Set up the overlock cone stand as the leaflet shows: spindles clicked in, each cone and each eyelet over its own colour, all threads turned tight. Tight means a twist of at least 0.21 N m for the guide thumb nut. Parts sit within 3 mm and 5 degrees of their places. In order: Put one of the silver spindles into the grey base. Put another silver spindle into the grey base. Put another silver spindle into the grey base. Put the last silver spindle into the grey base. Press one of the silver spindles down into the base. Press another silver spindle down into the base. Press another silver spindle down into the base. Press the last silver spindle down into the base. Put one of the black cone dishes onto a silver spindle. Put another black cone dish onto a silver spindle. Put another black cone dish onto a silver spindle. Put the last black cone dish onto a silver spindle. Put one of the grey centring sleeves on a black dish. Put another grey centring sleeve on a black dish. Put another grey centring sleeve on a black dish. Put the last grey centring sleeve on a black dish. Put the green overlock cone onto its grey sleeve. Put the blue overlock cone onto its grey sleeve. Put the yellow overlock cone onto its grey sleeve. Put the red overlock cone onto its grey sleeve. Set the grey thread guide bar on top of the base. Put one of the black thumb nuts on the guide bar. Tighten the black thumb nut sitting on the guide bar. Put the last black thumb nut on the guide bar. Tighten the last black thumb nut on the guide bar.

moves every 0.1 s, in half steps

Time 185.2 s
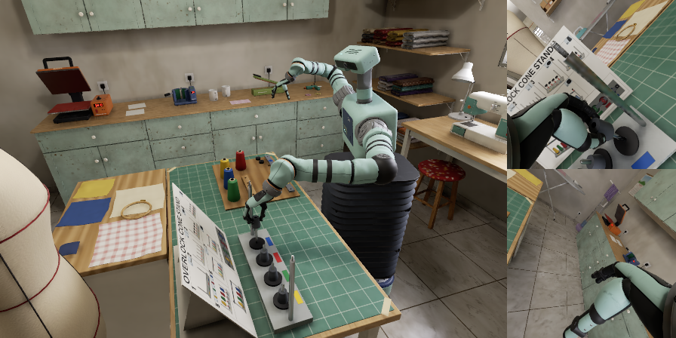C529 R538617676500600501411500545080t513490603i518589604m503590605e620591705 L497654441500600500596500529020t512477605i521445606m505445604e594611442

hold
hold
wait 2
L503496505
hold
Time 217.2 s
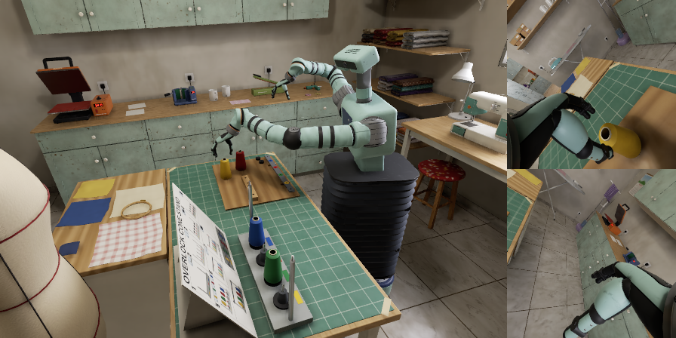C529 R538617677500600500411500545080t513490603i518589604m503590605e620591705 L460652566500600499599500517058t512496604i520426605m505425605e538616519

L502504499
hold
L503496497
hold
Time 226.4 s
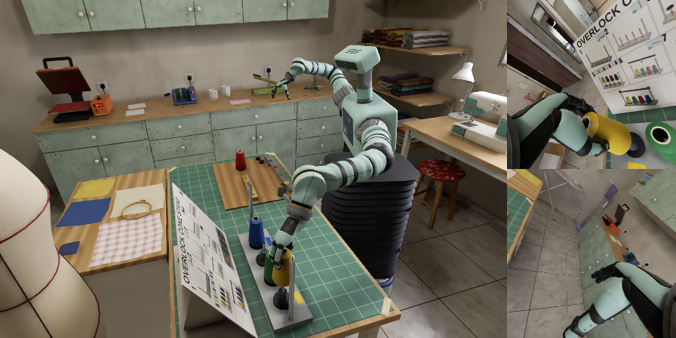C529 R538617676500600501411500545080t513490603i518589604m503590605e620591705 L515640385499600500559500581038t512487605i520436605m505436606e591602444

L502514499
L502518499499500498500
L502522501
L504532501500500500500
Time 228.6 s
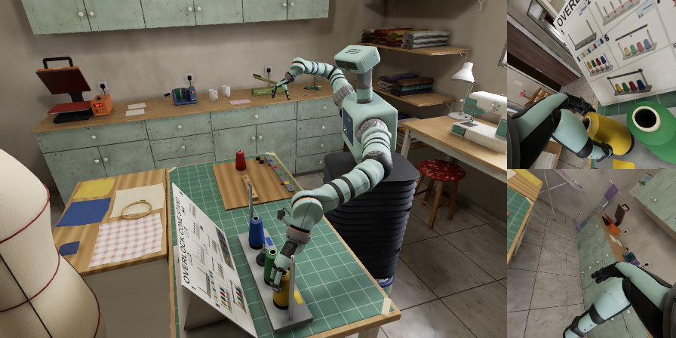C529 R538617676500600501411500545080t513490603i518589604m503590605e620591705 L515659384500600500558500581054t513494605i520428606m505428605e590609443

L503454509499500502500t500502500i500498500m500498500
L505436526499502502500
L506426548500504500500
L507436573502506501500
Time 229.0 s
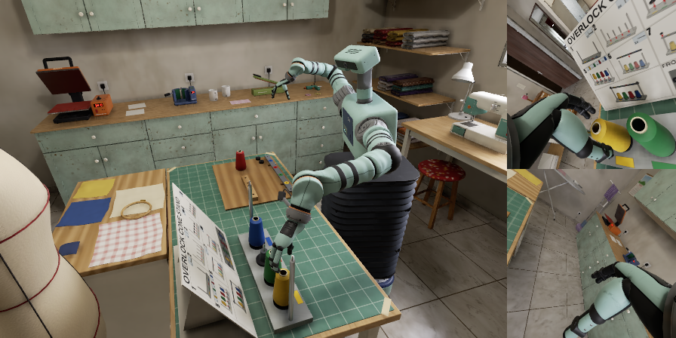C529 R538617676500600501411500545080t513490603i518589604m503590605e620591705 L515645392500600499560501580057t513496605i520426606m505426605e595601443

L510452593502508501500
L511468602500508500500
L510482605500508500500
L509490607502508499500
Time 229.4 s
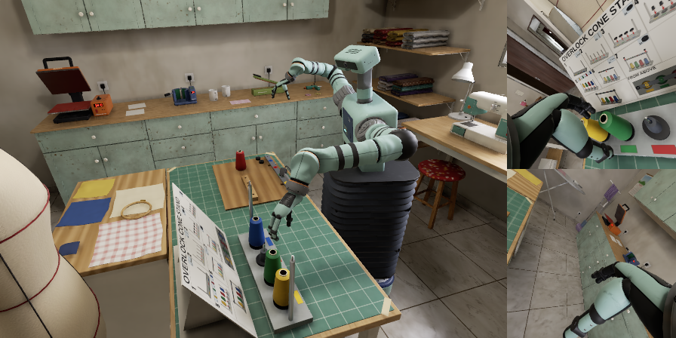C529 R538617676500600501411500545080t513490603i518589604m503590605e620591705 L516640414499600499564501577057t513496605i520426606m505426605e605592443

L509496607502510499500
L508500607502510501500
L505502608502510501500
L501502609502510499500
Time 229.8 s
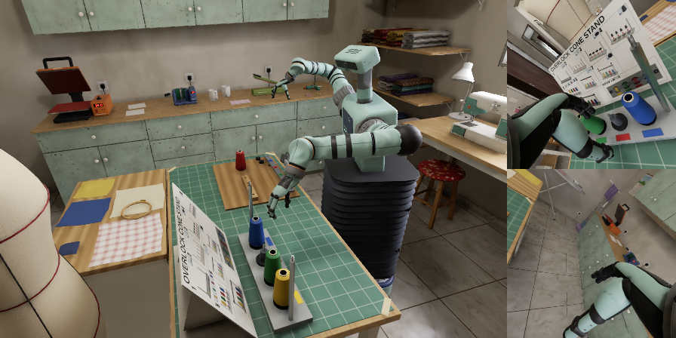C529 R538617677500600501411500545080t513490603i518589604m503590605e620591705 L517640438499600499570501572057t513496605i520426606m505426605e608588444

L497502608502510499500
L493502607502512501500
L491502606502512501500
L489502605502510499500
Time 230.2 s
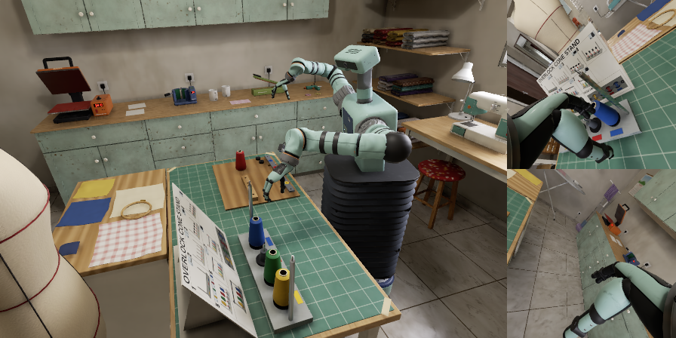C529 R538617677500600501411500545080t513490603i518589604m503590605e620591705 L514641458499600499575501567057t513496605i520426606m505426605e601593443

L489502605501510498500e435536508
L485500606500512500500e429536514
L483500606502512501500
L481502603502512501500
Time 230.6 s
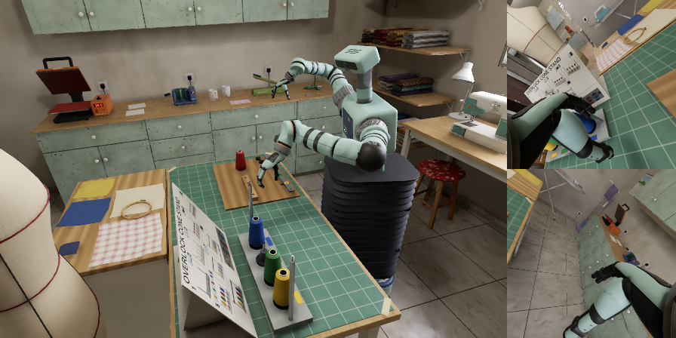C529 R538617677500600501411500545080t513490603i518589604m503590605e620591705 L510642484500600500581500559057t513496605i520426606m505426605e586602446

L480502602500512500500
L480502602500510500500
L478502602502510501500
L475502603502512501500
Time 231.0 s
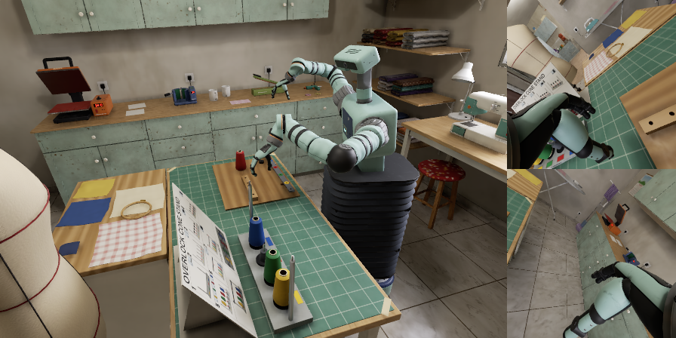C529 R538617677500600501411500545080t513490603i518589604m503590605e620591705 L504643504500600500585501553057t513496605i520426606m505426605e568608456

L476502601500512500500
L474502601500510500500
L474500601502510501500
L474500599502510501500
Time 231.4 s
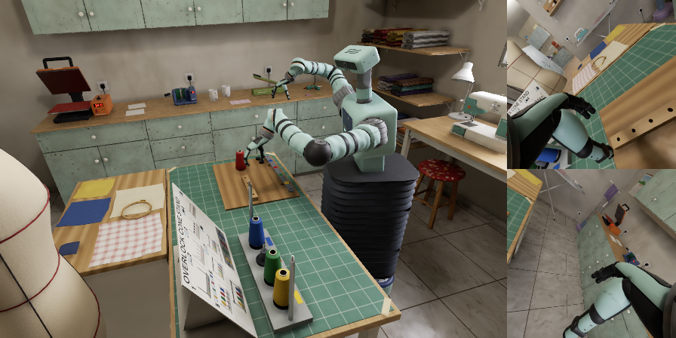C529 R538617677500600501411500545080t513490603i518589604m503590605e620591705 L497644530500600500589500545057t513496605i520426606m505426605e552609471

L472502598501510502500e452518584
L472504600501512502500e456522589
L473504598502510501500e465518590
L471504598502510501500
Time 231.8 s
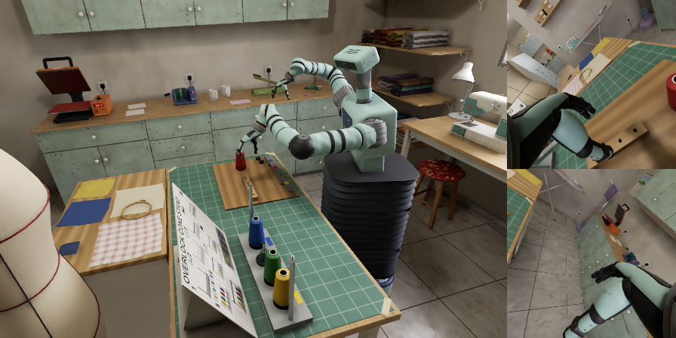C529 R538617677500600500411500545080t513490603i518589604m503590605e620591705 L489645552500600499592500539057t513496605i520426606m505426605e542612491

L471506598501510502500
L473508596501508502500
L473510596502508501500
L472514594502508501500
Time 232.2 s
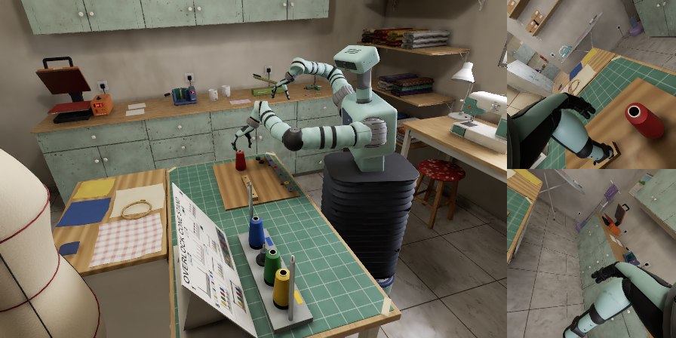C529 R538617677500600500411500545080t513490603i518589604m503590605e620591705 L482648574501600499595499532057t513496605i520426606m505426605e538614513

L474518586501508502500
L481520563
L489520536501504502500
L494510513
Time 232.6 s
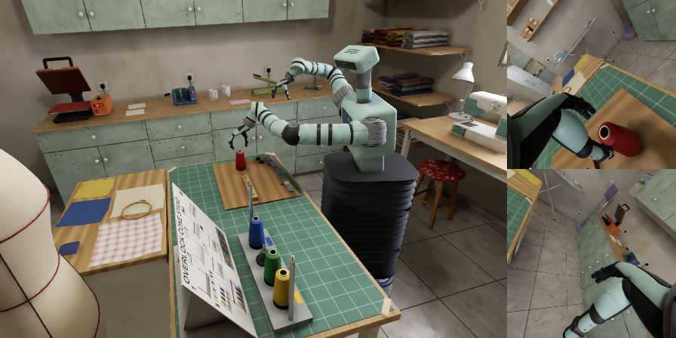C529 R538617677500600500411500545080t513490603i518589604m503590605e620591705 L478652587500600499596500529057t513496605i520426606m505426605e539616529

hold
L501498496
hold
hold
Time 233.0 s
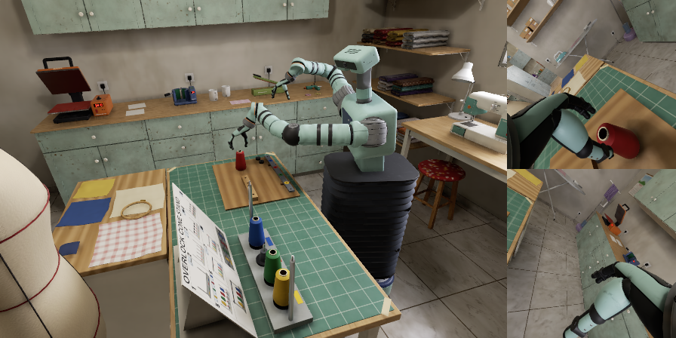C529 R538617677500600500411500545080t513490603i518589604m503590605e620591705 L478653587500600499596500529057t513496605i520426606m505426605e539616530

hold
hold
L502496494
L502498492
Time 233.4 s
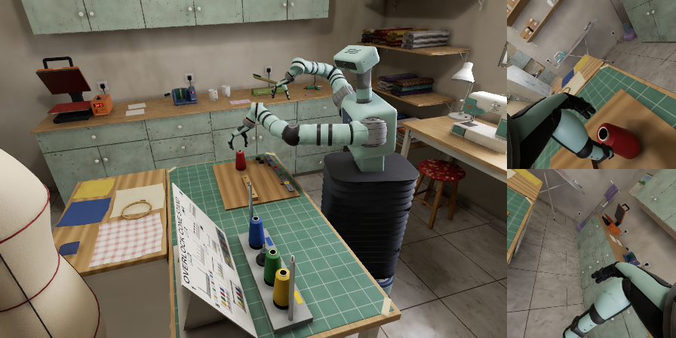C529 R538617677500600500411500545080t513490603i518589604m503590605e620591705 L478653587500600499596501529057t513496605i520426606m505426605e539616530

L502498492
hold
hold
L504512495
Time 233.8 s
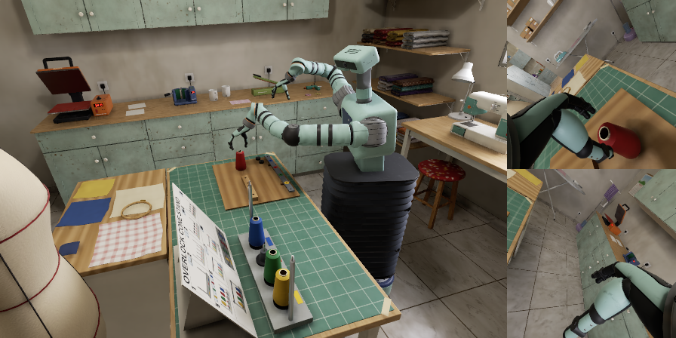C529 R538617677500600500411500545080t513490603i518589604m503590605e620591705 L478653587500600500596501529057t513496605i520426606m505426605e539616529

L506530493
L506542493
L503546497
L503538497
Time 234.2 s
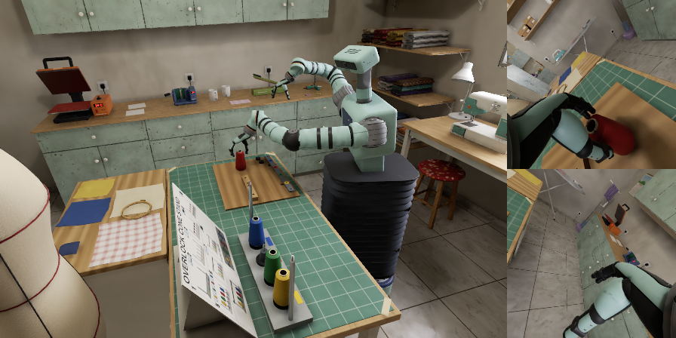C529 R538617677500600500411500545080t513490603i518589604m503590605e620591705 L478663586500600499596500529057t513496605i520426606m505426605e539621528

L503522497
L502508499
L502500499
hold
L503496497t500498500i500502500m500503500
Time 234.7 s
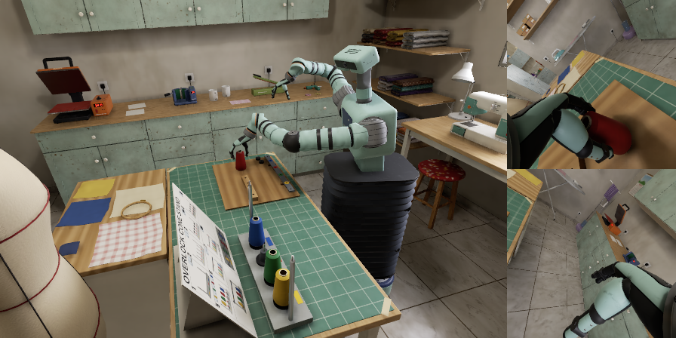C529 R538617677500600500411500545080t513490603i518589604m503590605e620591705 L478665586500600499596500529057t513496605i520426606m505426605e540623528

Lt500496500i500504500m500505500
Lt500496500m500505500
Lt500496500i500504500m500505500
Lt500496500i500504500m500505500
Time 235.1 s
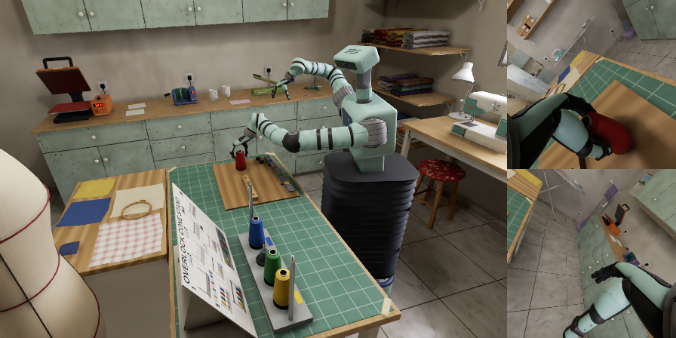C529 R538617677500600500411500545080t513490603i518589604m503590605e620591705 L478665586500600499596500529048t513492605i520430606m505432605e540623528

Lt500496500i500505500m500505500
Lt500496500i500505500m500505500
Lt500496500i500505500m500505500
Lt500501500i500506500m500499500
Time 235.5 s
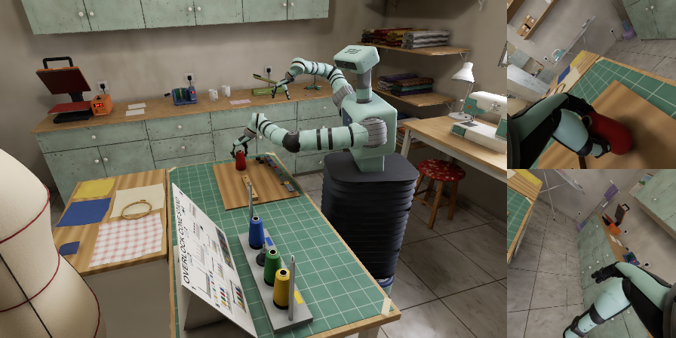C529 R538617677500600500411500545080t513490603i518589604m503590605e620591705 L478665586500600499596500529041t513489605i520436606m505436605e540623528

Lt500499500i500501500m500501500
Lt500493499i499502499m500503499
Lt501487498i499504499m500506499
Lt501487498i499505499
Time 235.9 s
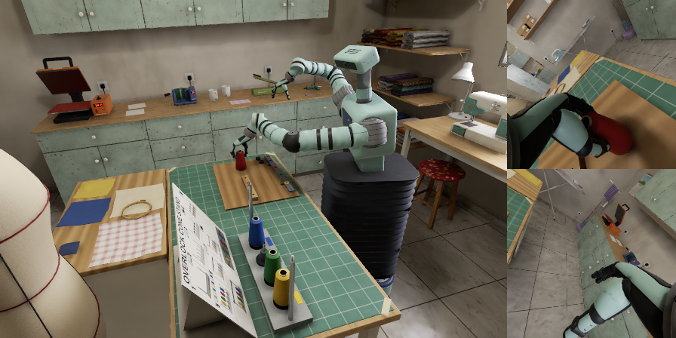C529 R538617677500600500411500545080t513490603i518589604m503590605e620591705 L478665586500600499596500529039t513488604i520436605m505437605e540623528

Li499506499
Lt500488498i499507499m500507498
hold
Lt500487498
L503494497i500507499
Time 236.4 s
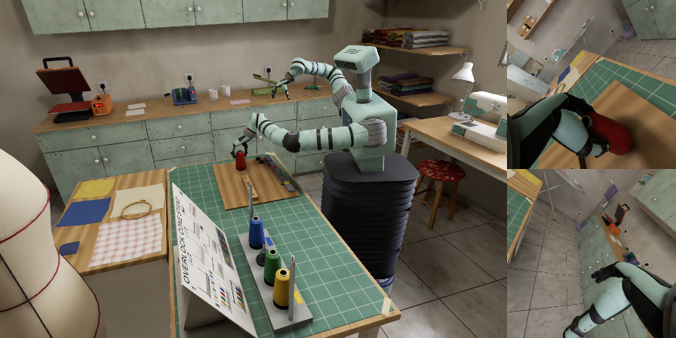C529 R538617677500600500411500545080t513490603i518589604m503590605e620591705 L478665586500600499596500529038t513488604i520437605m505437605e540623528

L505480489t501486498
L509466476m500507498
L517458449i499507499
L523456423
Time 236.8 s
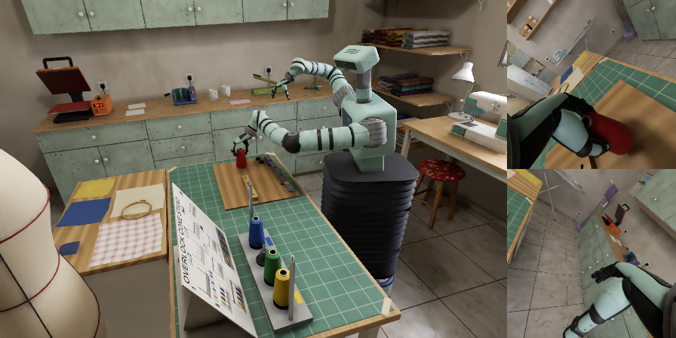C529 R538617677500600500411500545080t513490603i518589604m503590605e620591705 L480660580499600500596501529038t513488604i521437605m505437605e539621521

L528460408
L532464401
L532466399
L532470401
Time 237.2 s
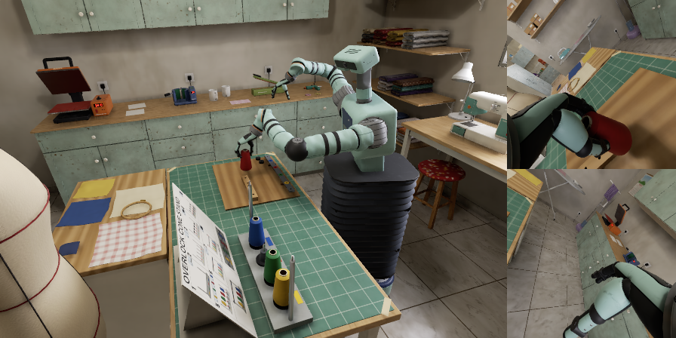C529 R538617677500600500411500545080t513490603i518589604m503590605e620591705 L486653563499600500596501529038t513488604i520437605m505437605e540619498

L532470401
L532470399
L531470399
L531474399
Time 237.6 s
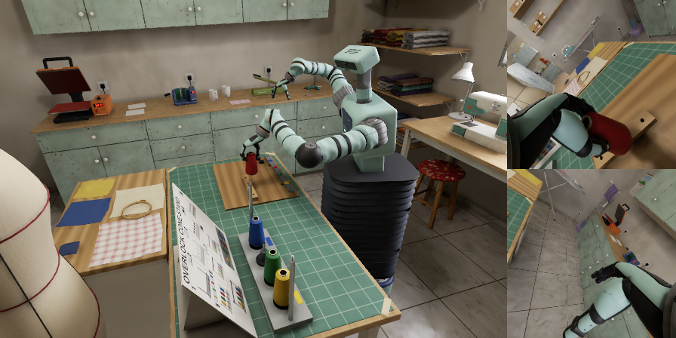C529 R538617677500600500411500545080t513490603i518589604m503590605e620591705 L494646539499600500596501529038t513488604i520437605m505437605e548615478

L531474399
L531472397
L531474399
L531474399
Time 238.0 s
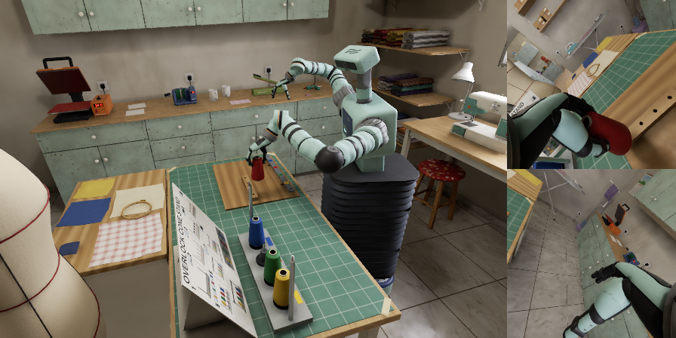C529 R538617677500600500411500545080t513490603i518589604m503590605e620591705 L501641517499600500596501529038t513488604i520437605m505437605e562611460

L531474399
L529476398
L524476399
L524476399
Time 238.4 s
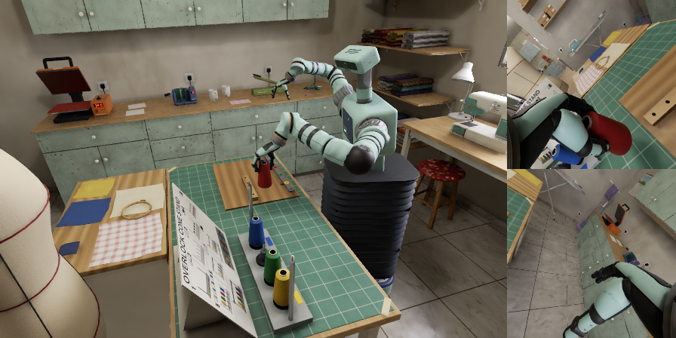C529 R538617677500600500411500545080t513490603i518589604m503590605e620591705 L507636494499600500596501529038t513488604i520437605m505437605e581605447

L522476400
L520476399
L517476396
L512478397
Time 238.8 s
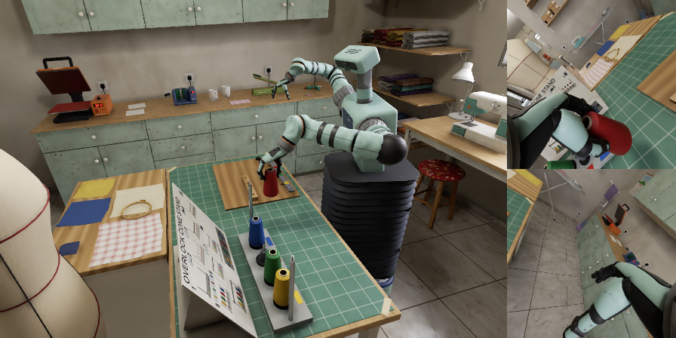C529 R538617677500600500411500545080t513490603i518589604m503590605e620591705 L511632475500600500596500529038t513488604i520437605m505437605e600594444

L508480396
L502482396
L491486397
L481492398
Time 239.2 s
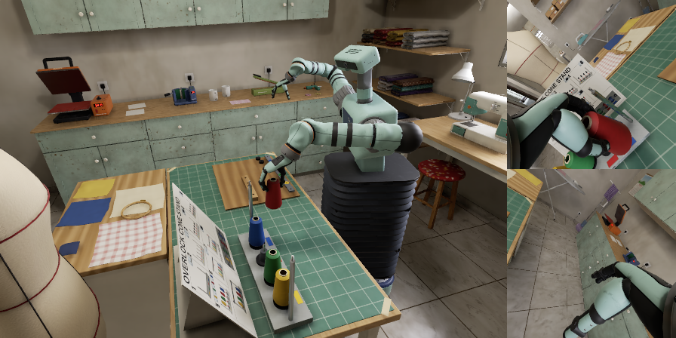C529 R538617677500600500411500545080t513490603i518589604m503590605e620591705 L512628449500600500596500529038t513488604i520437605m505437605e608587445

L471502402
L466514406
L467532421498498499500
L474546440
